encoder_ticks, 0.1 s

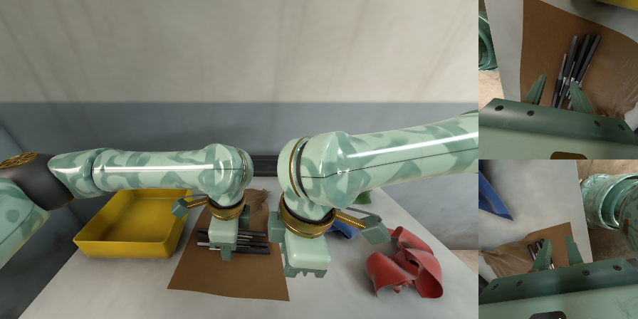R joints 127 31 -95 130 137 -101 43, 380 -91 931, 3 0 -100, -100 9 -3, 28. L joints 108 18 -87 111 130 -114 36, 439 24 888, 2 0 -100, 100 -8 2, 48. Torso joints 190. Base. Head 0 32. Camera 225 0 1244, 85 0 -52, 0 -100 0
3488,2403,967,3526,3608,902,2540,28,3278,2257,1058,3315,3526,756,2456,48,190,0,0,2048,2048,2407

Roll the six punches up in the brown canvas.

3482,2341,963,3532,3569,933,2590,28,3284,2300,1049,3403,3517,772,2493,44,190,0,0,2048,2046,2407
